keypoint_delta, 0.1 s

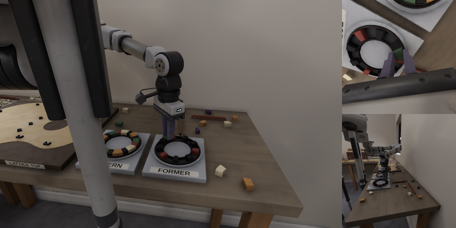R -3 312 496, 1 100 -1, -54 1 84, 20. Base. Camera 1220, 1 44 90, 100 -2 0

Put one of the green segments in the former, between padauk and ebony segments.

R500503500489500517511500483
